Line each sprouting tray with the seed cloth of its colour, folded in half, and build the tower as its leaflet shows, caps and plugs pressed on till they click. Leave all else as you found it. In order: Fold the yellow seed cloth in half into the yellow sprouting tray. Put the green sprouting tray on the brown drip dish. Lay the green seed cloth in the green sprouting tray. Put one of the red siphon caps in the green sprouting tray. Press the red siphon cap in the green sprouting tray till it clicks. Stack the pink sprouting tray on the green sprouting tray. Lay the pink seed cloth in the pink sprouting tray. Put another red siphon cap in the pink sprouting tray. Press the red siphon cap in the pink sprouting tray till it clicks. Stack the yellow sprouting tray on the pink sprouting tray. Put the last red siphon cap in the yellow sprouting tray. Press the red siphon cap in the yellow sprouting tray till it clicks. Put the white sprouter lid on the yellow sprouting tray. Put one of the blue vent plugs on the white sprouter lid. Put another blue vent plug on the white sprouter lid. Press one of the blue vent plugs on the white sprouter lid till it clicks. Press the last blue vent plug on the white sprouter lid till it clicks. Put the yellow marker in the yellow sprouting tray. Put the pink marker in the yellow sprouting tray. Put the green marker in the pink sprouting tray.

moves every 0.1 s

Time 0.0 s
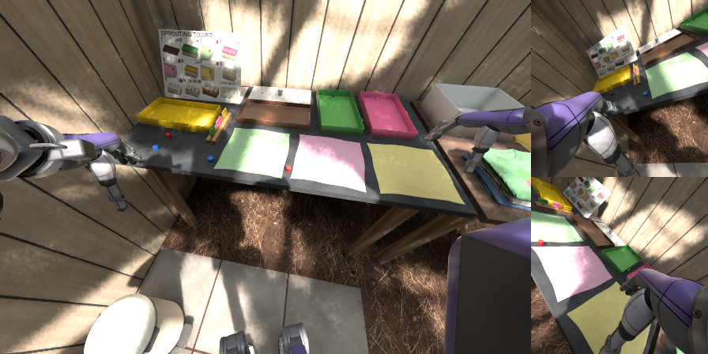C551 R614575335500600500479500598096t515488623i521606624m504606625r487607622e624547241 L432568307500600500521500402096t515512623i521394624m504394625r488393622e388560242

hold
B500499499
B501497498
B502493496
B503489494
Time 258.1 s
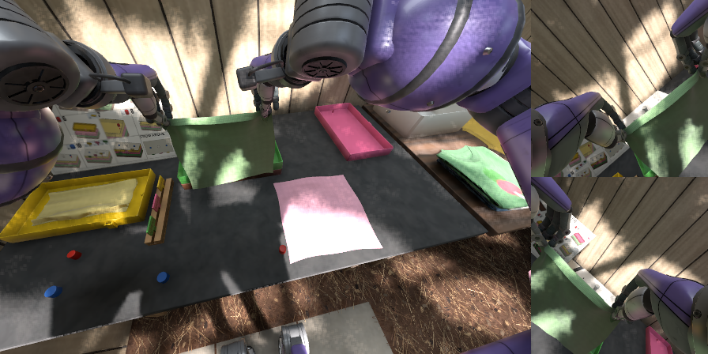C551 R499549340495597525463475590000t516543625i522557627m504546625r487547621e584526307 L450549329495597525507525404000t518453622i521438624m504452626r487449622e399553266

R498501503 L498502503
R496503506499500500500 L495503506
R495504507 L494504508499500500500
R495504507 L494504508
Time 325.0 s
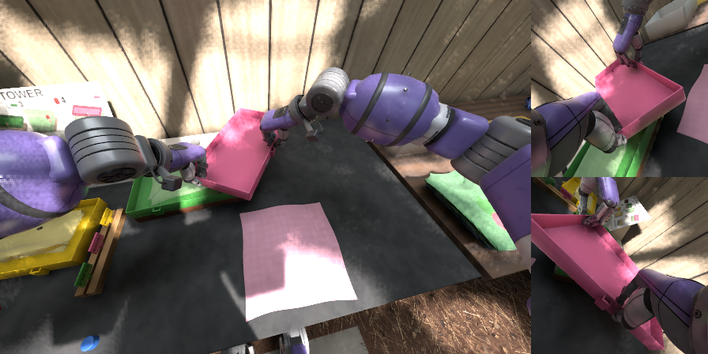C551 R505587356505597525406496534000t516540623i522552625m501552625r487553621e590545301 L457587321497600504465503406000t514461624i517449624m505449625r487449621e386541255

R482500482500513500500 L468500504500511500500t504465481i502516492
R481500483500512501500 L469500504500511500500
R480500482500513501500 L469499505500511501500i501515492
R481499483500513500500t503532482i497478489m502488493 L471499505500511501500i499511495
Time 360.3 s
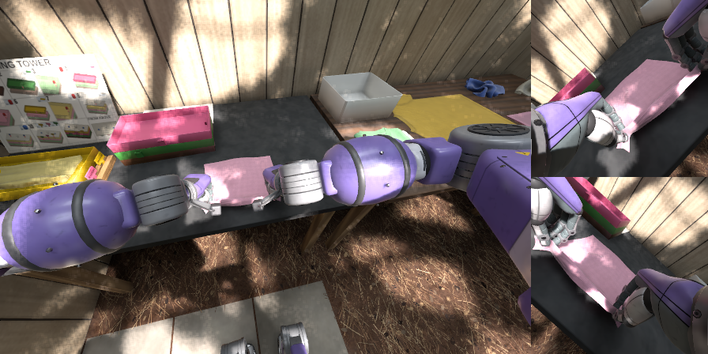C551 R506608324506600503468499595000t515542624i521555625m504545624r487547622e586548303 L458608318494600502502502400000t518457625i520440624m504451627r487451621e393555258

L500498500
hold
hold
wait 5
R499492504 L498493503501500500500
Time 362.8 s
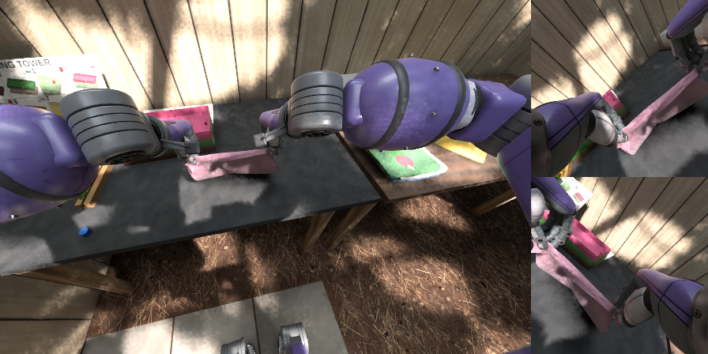C551 R503574338498599514464486592000t515542624i521556626m504545624r487547622e589532305 L455574329496599514505514401000t518457625i520440624m504451627r487451621e391540263

R499477505503499501500 L498478504503499500500e499488502
R500477506503499501500 L499478504503499500500
R500477505503499501500 L498477503503499500500
R500479503502499501500e502488499 L499479501502499500500
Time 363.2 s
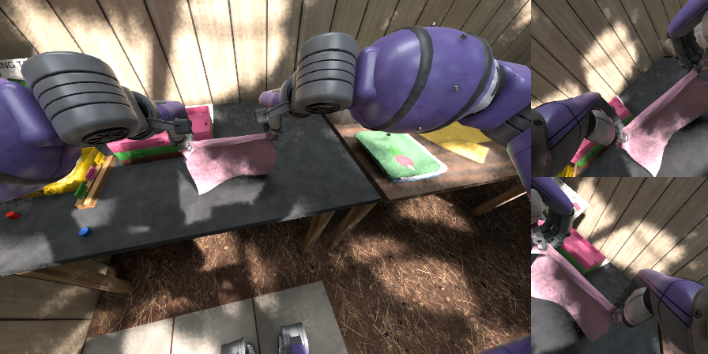C551 R503564341496598518463482591000t515542624i521556626m504545624r487547622e589528304 L454564331495598518506519402000t518457625i520440624m504451627r487451621e391536264

R500479501502499501500 L499479499502499500500
R501479500 L500479498502499500500
R501480499502499500500 L500479497501499500500
R501480500502499500500 L500479498502499501500
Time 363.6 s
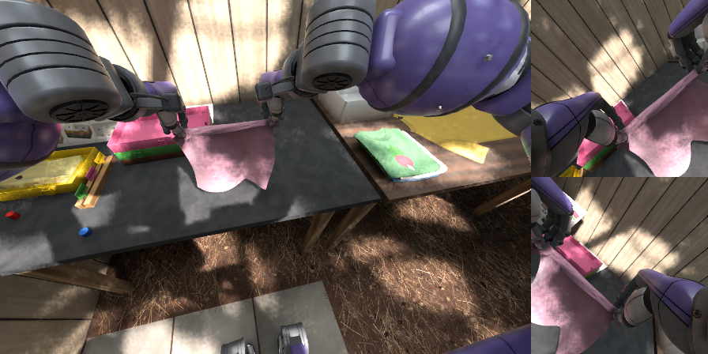C551 R503555341495598521462479590000t515542624i521556626m504545624r487547622e590524304 L454555330495598521507521403000t518457625i520440624m504451627r487451621e392532265

R501479500502499501500 L500480498502499501500
R501479500 L500479498
R501480500502499500500 L500480497501499500500e501488502
R501479500502499500500e501488498 L499479497502499500500e501487501
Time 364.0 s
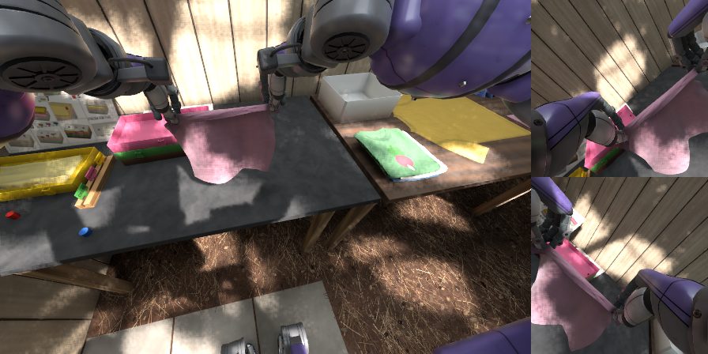C551 R503546341494597523460476589000t515542624i521556626m504545624r487547622e590520304 L455546329494597523509524403000t518457625i520440625m504451627r487451621e392527266

R501481499502499500500 L499481498502499501500e502489502
R501488500 L500489499e500494501
L500497500
L499500500
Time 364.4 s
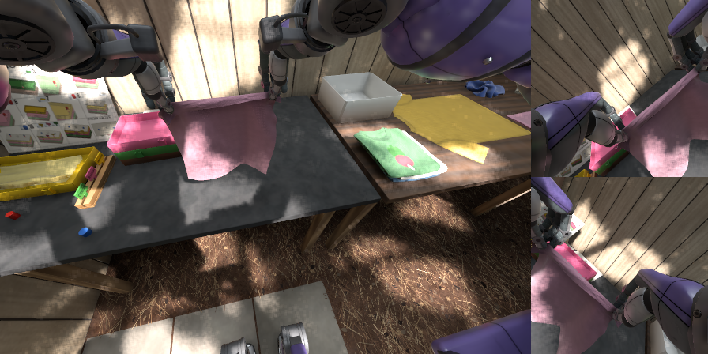C551 R503541341494597525460475588000t515542624i521556626m504545624r487547622e590517303 L455541329493597525509526404000t518457625i520440625m504451627r487451621e393524267

hold
hold
hold
hold
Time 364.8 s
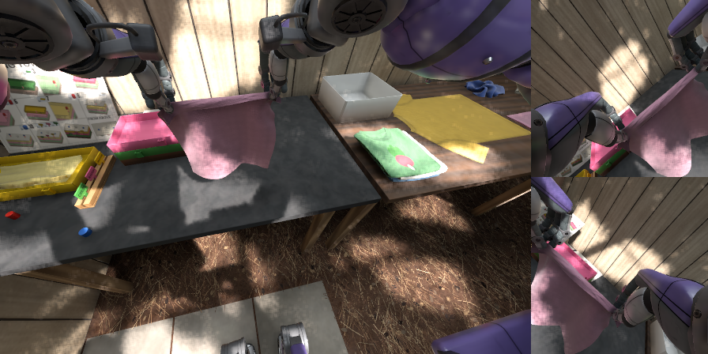C551 R503541341494597525460475588000t515542624i521556626m504545624r487547622e590517303 L455540328493597525509526404000t518457625i520440625m504451627r487451621e393524266

hold
hold
hold
hold
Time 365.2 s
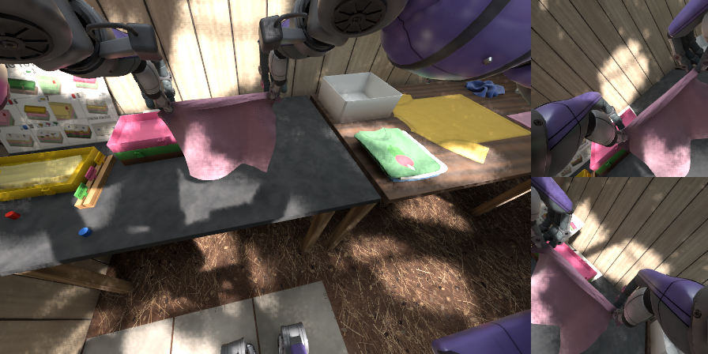C551 R503541341494597525460475588000t515542624i521556626m504545624r487547622e590517303 L455540328493597525509526404000t518457625i520440625m504451627r487451621e393524266

hold
hold
hold
hold
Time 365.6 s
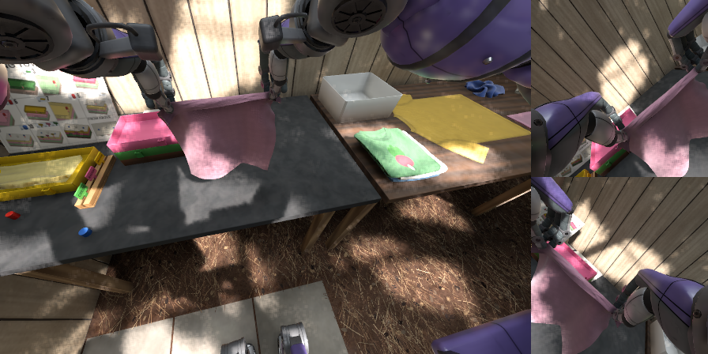C551 R503541341494597525460475588000t515542624i521556626m504545624r487547622e590517303 L455540328493597525509526404000t518457625i520440625m504451627r487451621e393524266

hold
hold
hold
hold
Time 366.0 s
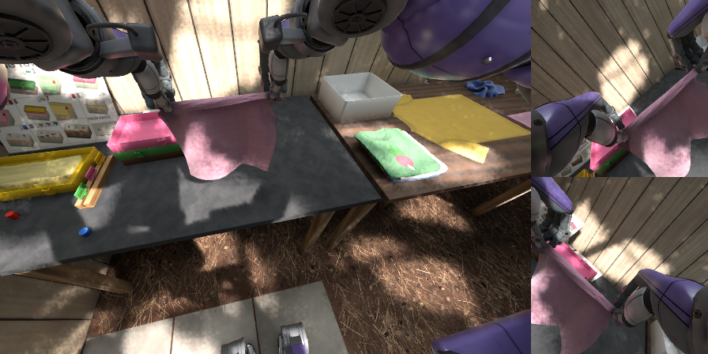C551 R503541341494597525460475588000t515542624i521556626m504545624r487547622e590517303 L455540328493597525509526404000t518457625i520440625m504451627r487451621e393524266

hold
hold
hold
hold
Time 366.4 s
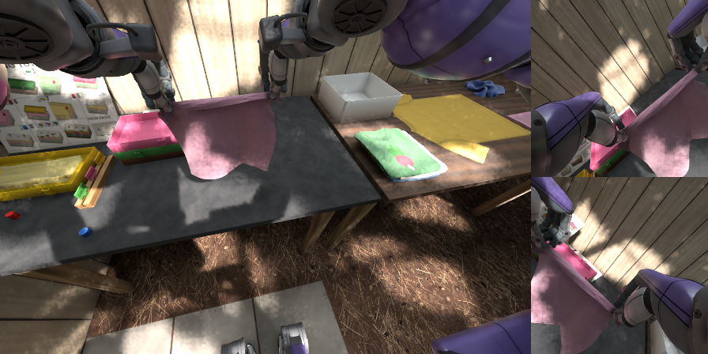C551 R503541341494597525460475588000t515542624i521556626m504545624r487547622e590517303 L455540328493597525509526404000t518457625i520440625m504451627r487451621e393524266

hold
hold
hold
hold
hold
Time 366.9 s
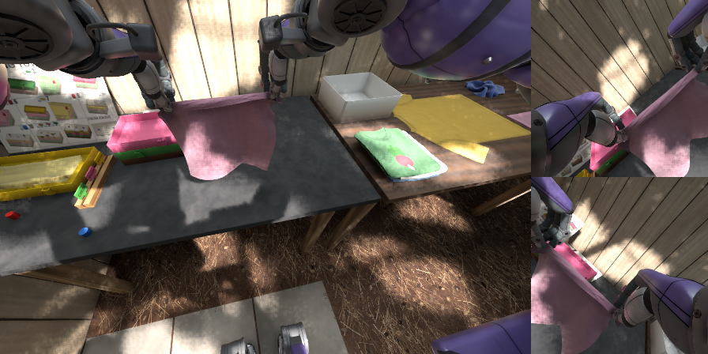C551 R503541341494597525460475588000t515542624i521556626m504545624r487547622e590517303 L455540328493597525509526404000t518457625i520440625m504451627r487451621e393524266

hold
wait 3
R500501500 L500501501
R498501499 L502501501
R497501499 L503501501
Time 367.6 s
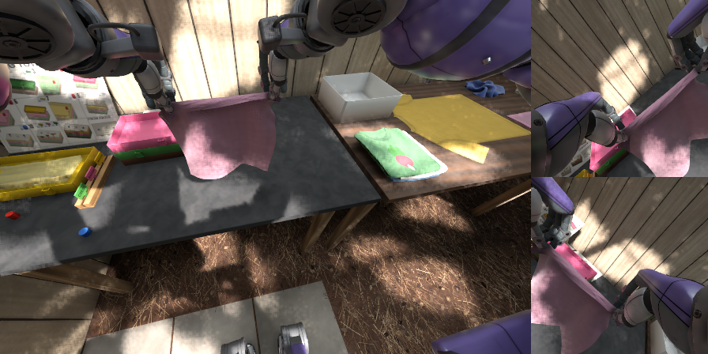C551 R502541341494597525460475588000t515542624i521556626m504545624r487547622e590517304 L455541329493597525509526404000t518457625i520440625m504451627r487451621e393524267

R497500500
R498500500 L502500500
L501500500
hold
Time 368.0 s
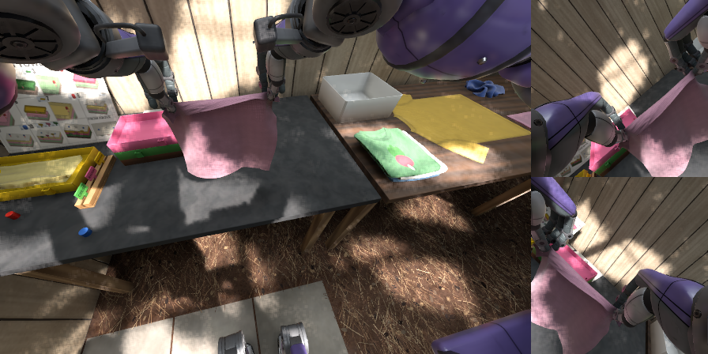C551 R502541341494597525460475588000t515542624i521556626m504545624r487547622e589517304 L456541329493597525509526404000t518457625i520440625m504451627r487451621e394524268

hold
hold
B503504500
B506509500
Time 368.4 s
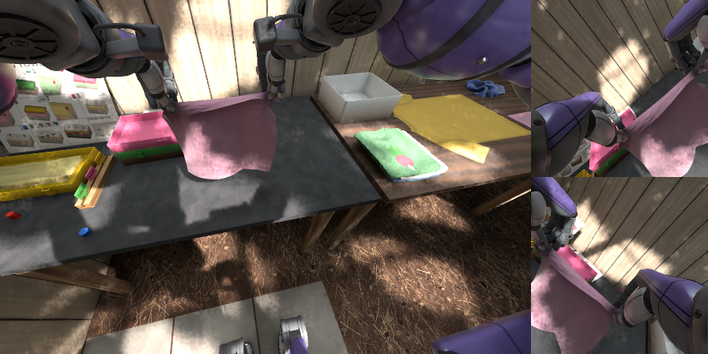C551 R502541341494597525460475588000t515542624i521556626m504545624r487547622e588517304 L456541329493597525509526404000t518457625i520440625m504451627r487451621e393524268

B510514500
B513518500
B516523500
B518527500
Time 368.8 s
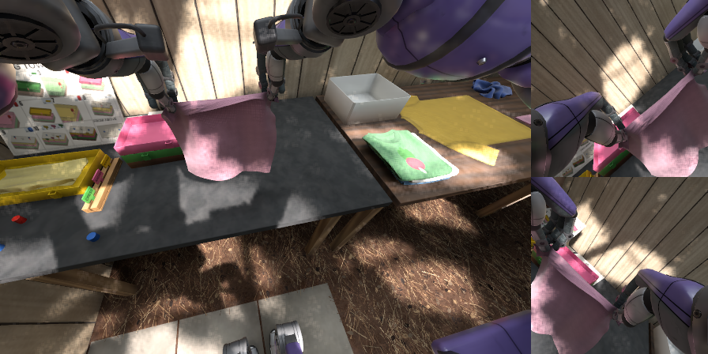C551 R502541341494597525460475588000t515542624i521556626m504545624r487547622e588517304 L456541329493597525509526404000t518457625i520440625m504451627r487451621e393524268

B521531500
B522533500
B524535500
B525535500
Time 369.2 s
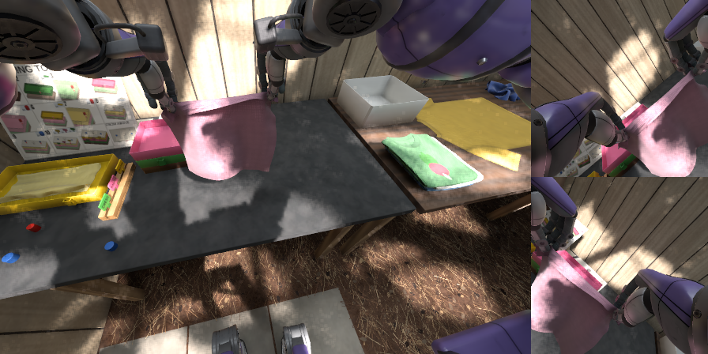C551 R502541341494597525460475588000t515542624i521556626m504545624r487547622e589517304 L456541329493597525509526404000t518456625i520440625m504451627r487451621e394524268

B525536500
B525537500
B525536500
B524534500
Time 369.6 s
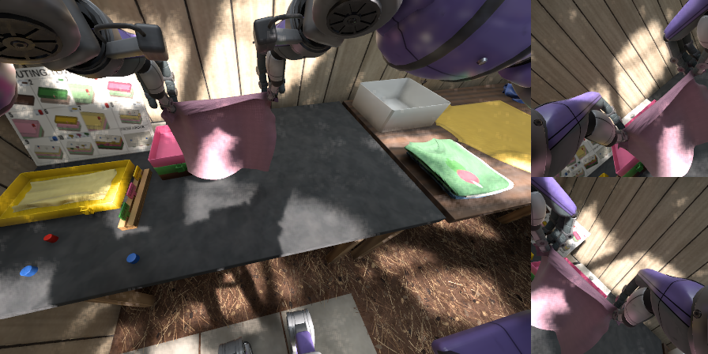C551 R502541341494597525460475588000t515542624i521556626m504545624r487547622e587517305 L456541329493597525509525404000t518456625i520440625m504451627r487451621e392524268

B522532500
B520529500
B517526500
B515522500
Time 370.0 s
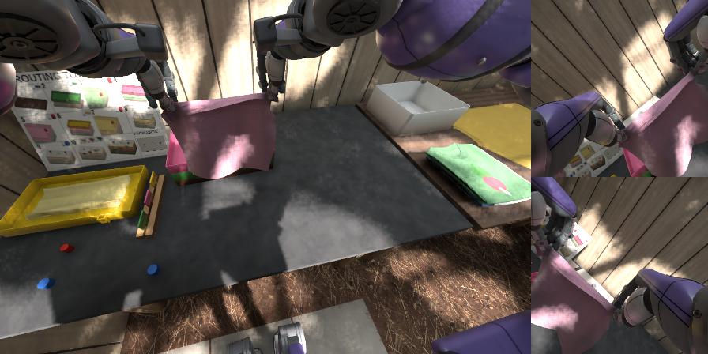C551 R502541341494597525460475588000t515542624i521556626m504545624r487547622e588517305 L456541329493597525509525404000t518456625i520440625m504451627r487451621e392524268

B512517500
B509512500
B505507500
hold
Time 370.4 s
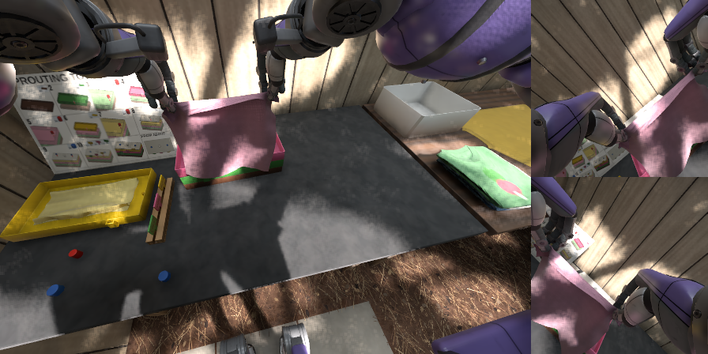C551 R502541341494597525460475588000t515542624i521556626m504545624r487547622e589517304 L456541329493597525509525404000t518456625i520440625m504451627r487451621e394524267

hold
hold
hold
hold
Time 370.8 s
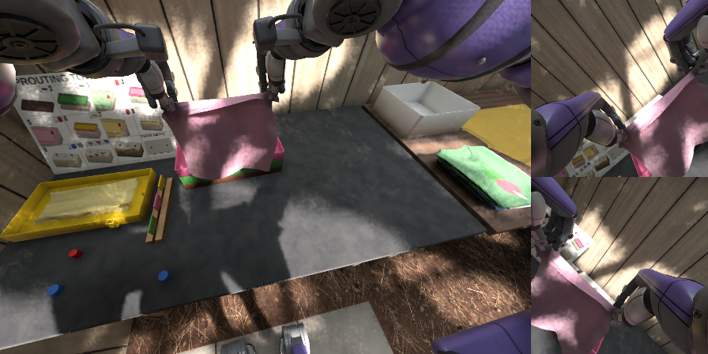C551 R502541341494597525460475588000t515542624i521556626m504545624r487547622e589517304 L456541329493597525509526404000t518456625i520440625m504451627r487451621e394524267

hold
hold
hold
hold
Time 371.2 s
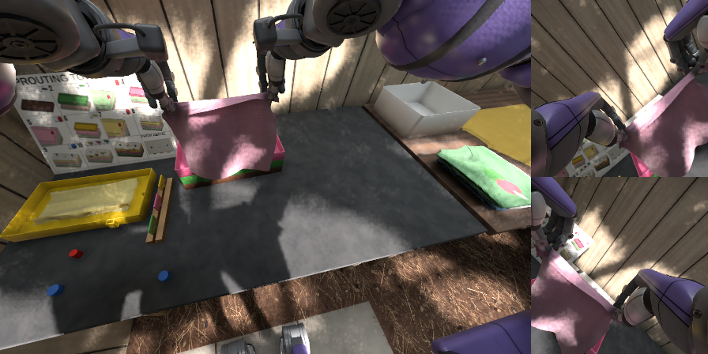C551 R502541341494597525460475588000t515542624i521556626m504545624r487547622e589517304 L456541329493597525509526404000t518456625i520440625m504451627r487451621e394524268

hold
hold
hold
hold
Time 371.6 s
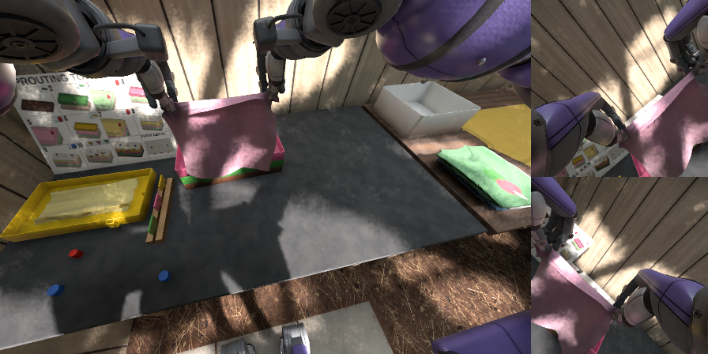C551 R502541341494597525460475588000t515542624i521556626m504545624r487547622e589517304 L456541329493597525509526404000t518456625i520440625m504451627r487451621e394524267

hold
hold
hold
hold
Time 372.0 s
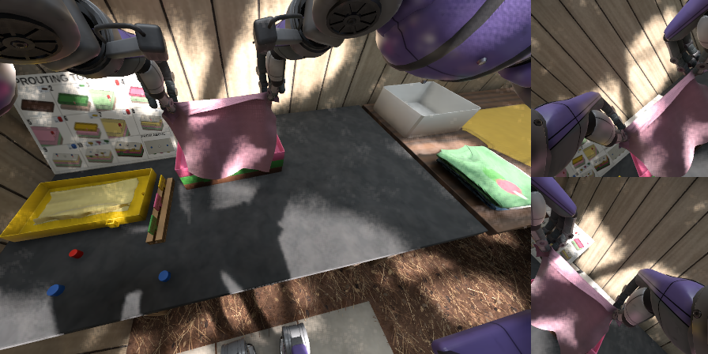C551 R502541341494597525460475588000t515542624i521556626m504545624r487547622e589517304 L456541329493597525509526404000t518456625i520440625m504451627r487451621e394524267

hold
hold
hold
hold
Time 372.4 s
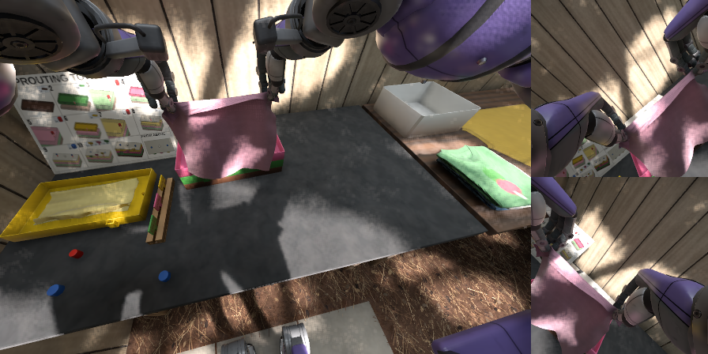C551 R502541341494597525460475588000t515542624i521556626m504545624r487547622e589517304 L456541329493597525509526404000t518456625i520440625m504451627r487451621e394524267

hold
hold
hold
R498501500 L499503500
R497503501 L497507501
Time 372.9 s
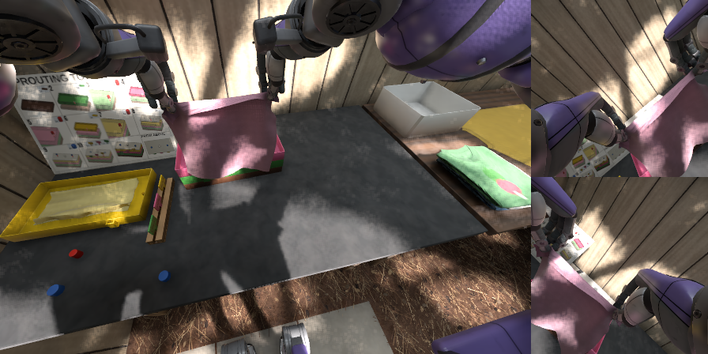C551 R501541341494597525460475588000t515542624i521556626m504545624r487547622e588517304 L455541329493597525509526404000t518456625i520440625m504451627r487451621e393524267

R496504501 L496509501
R496504501 L497508501500499499500
R497504501 L497508501
R497503501 L497508500
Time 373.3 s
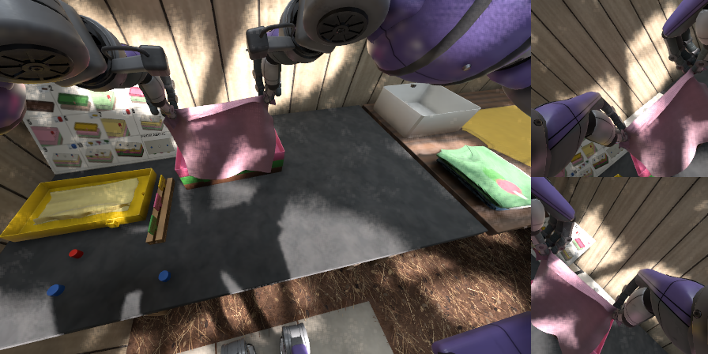C551 R500543341494597525460475588000t515542624i521556626m504545624r487547622e587518305 L454545329494597525510525404000t518456625i520440625m504451627r487451621e392527266

R496503500500499500500 L497508500
R496503501 L497507501
R497503505 L497505505
R497502508 L497503508
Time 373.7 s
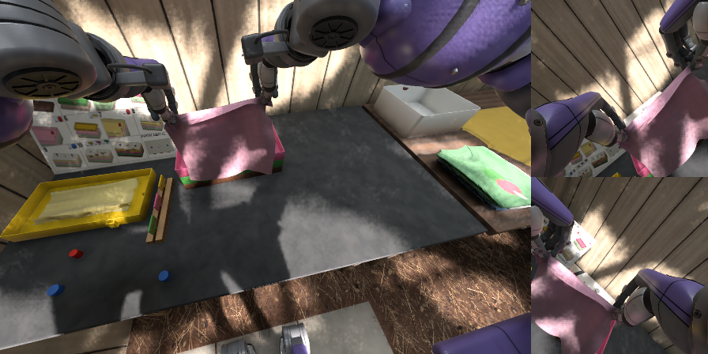C551 R498544342494597525459475588000t515542624i521556626m504545624r487547622e586518306 L453548330494597525510525404000t518456625i520440625m504451627r487451621e391529265

R498501509 L497501510499500500500
R498501510499500500500 L497500510
R498501510 L498500510
R497500510 L498501510
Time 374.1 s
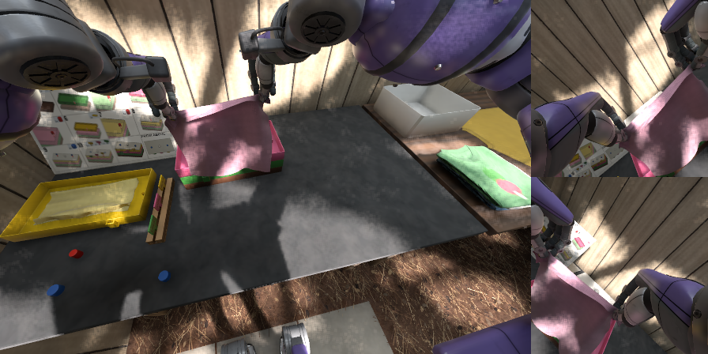C551 R497544346494597524459476588000t515542624i521556626m504545624r487547622e585519307 L452548334494597524510525404000t518456625i520440625m504451627r487451621e392529266

R497501510 L498502509499499499500
R498502509499500500500 L498502509
R498503509 L497502509499500500500
R498503509499500500500 L497503509
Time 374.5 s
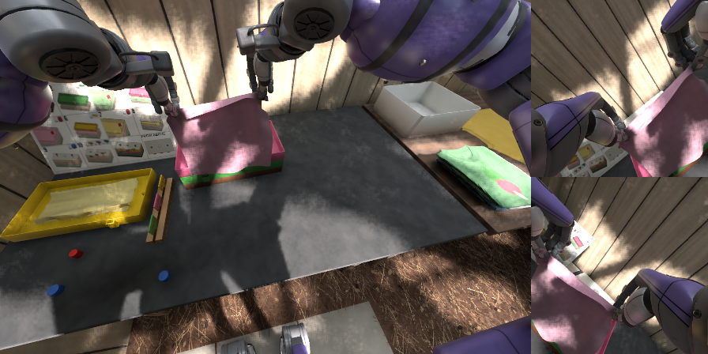C551 R496545350494597523459477588000t515542624i521556626m504545624r487547622e583520308 L451549338494597522511523403000t518456625i520440625m504451627r487451621e393530267

R498503509 L498503509
R497502509 L498503509499500500500
R497502509499500499500 L498503509
R498503509 L498503508e502498502
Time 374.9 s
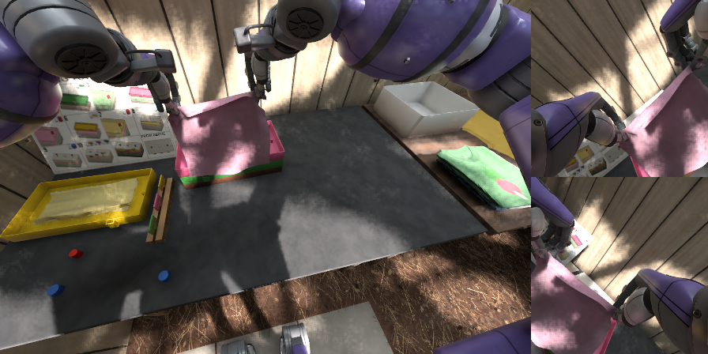C551 R495546354495598521459478588000t515542624i521556626m504545624r487547622e581520309 L450550342494598521511522403000t518456625i520440625m504451627r487451621e394530268

R498503509499500500500 L497503508499500499500
R498503509 L497502509
R497504509499500500500e495499502 L498503509
R498505509e495499502 L498505508499500500500
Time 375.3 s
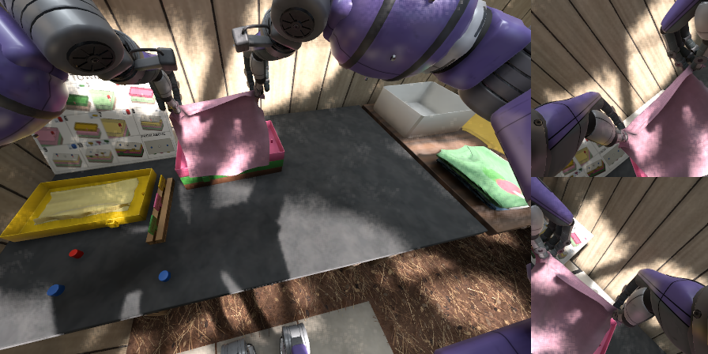C551 R494548358495598520459480589000t515542624i521556626m504545624r487547622e579521310 L449552346495598520511521403000t518456625i520440625m504451627r487451621e395530269

R498505509e495500502 L498505508
R498506509499500500500 L498505508
R498505509 L498505508499500500500
R498506508499500500500 L498506508
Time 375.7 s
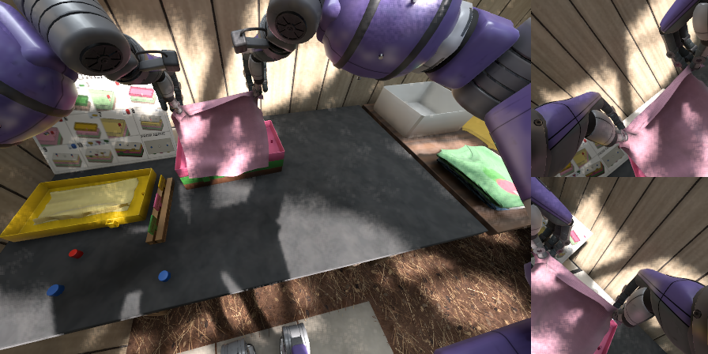C551 R493550362495598519459481589000t515542624i521556626m504545624r487547622e577521310 L448554349495598519511519402000t518456625i520440625m504451627r487451621e396531270

R498505509 L498506508
R498505509 L498506508499500500500
R498505509499500499500 L498505508
R498506509 L498505509
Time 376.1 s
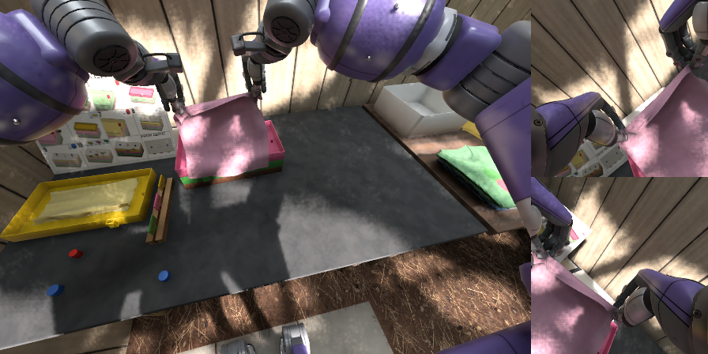C551 R492552365495598518459482589000t515542624i521556626m504545624r487547622e575522311 L447556352495598517511518402000t518456625i520440625m504451627r487451621e397532271

R497507508499500500500 L498506508499500499500
R498508507 L498507506
R499508506499500500500 L498507506
R499508506 L498508506499500500500
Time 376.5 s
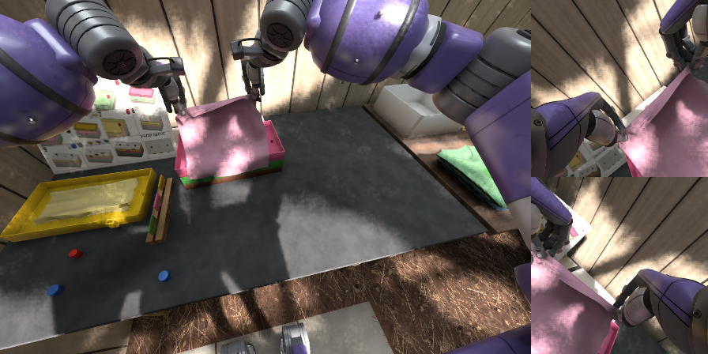C551 R491556369496599516459484590000t515542624i521556626m504545624r487547622e573524312 L446559356496599516511516402000t518456625i520440625m504451627r487451621e398533272

R498508507499500500500 L499508506
R498508507 L499508506499500500500
R498508506499500499500 L499508506499500500500
R499508506 L498507506
